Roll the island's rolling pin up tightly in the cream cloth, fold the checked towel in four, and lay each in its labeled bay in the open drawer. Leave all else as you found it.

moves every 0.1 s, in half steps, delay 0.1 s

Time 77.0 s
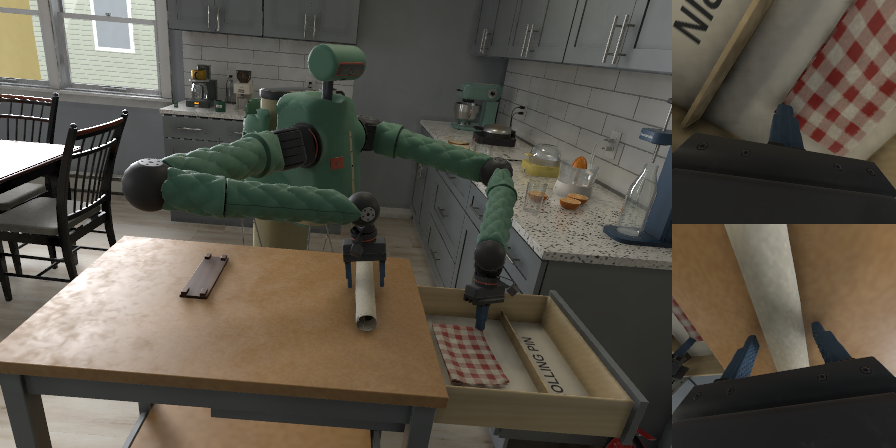C522 R534648518514599499401514505074e403579499 L621681526500598479408492461000e658597655

R500496503500500500460 L496404514e507454505
R499496501500500500460 L495388518e508448509
R499496501499500499490 L493384525503498500500e508442512
R500496503499500499490 L488380537506496500500e506438513
R500496503500500500490 L483390553508494501500e509446522
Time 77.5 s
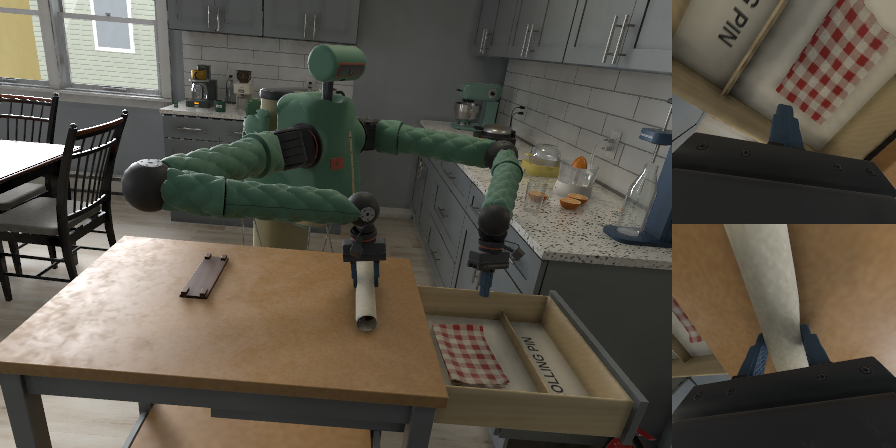C522 R534648518515599499401515505044e403579499 L620654531500598480409492460000e661582660

L475396568510492502500e507444523
L470408577513490502500e506446524
L466410586515488502500e507448532
L465414584515488502500e504448529
L468420582515490502500
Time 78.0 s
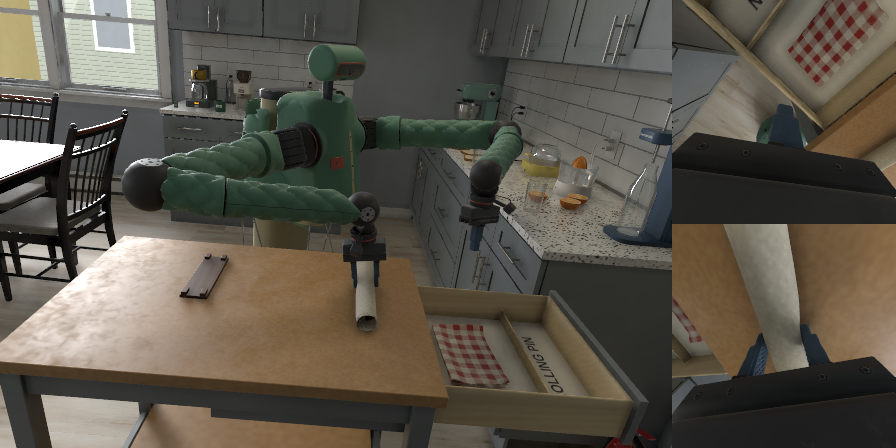C522 R534648518514599500401514505044e403579499 L613628550501600490413496451000e664565670

L471424576514490501500
L480446555511492501500
L485466534
L493486517504498502500
hold
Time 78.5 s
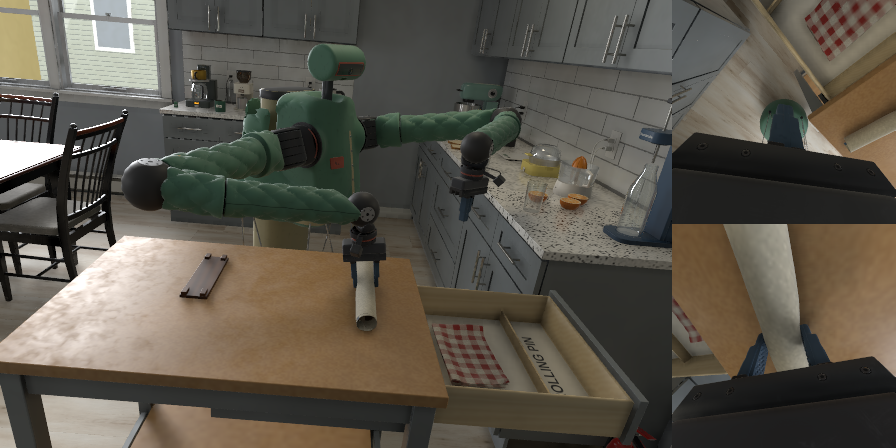C522 R534648518514599500401514505044e403579499 L607613565500600499416500445000e665554678

L500498503
hold
R500494503
R500478503
R504456502
R533440498
